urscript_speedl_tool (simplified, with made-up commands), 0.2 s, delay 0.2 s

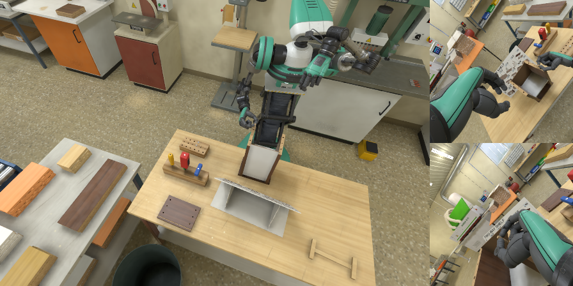R 239 851 758, 66 4 -75, -75 0 -66, 0, tips 18 36 106, 19 54 108, 7 44 65, -10 42 57, -22 41 52. L 422 605 785, 6 100 0, 66 -4 75, 22, tips 15 -28 124, 24 -66 126, 7 -65 125, -10 -40 66, -21 -39 59. Base. Camera 1209, 2 80 60, 100 -3 0

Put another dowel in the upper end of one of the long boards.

right: speedl(in_tool([-0.013, -0.001, 0.003, 0.00, 0.17, -0.03]), a=5)
right: rq_move(255)
right: set_thumb([0.000, 0.000, 0.000])
right: set_index([0.000, 0.000, 0.000])
right: set_middle([0.000, 0.000, 0.000])
right: set_ring([0.000, 0.000, 0.000])
right: set_little([0.000, 0.000, 0.000])
left: speedl(in_tool([0.000, 0.000, 0.000, 0.00, 0.00, 0.00]), a=5)
left: rq_move(197)
left: set_thumb([0.000, 0.000, 0.000])
left: set_index([0.000, 0.000, 0.000])
left: set_middle([0.000, 0.000, 0.000])
left: set_ring([0.000, 0.000, 0.000])
left: set_little([0.000, 0.000, 0.000])
set_base([0.000, 0.000, 0.00])
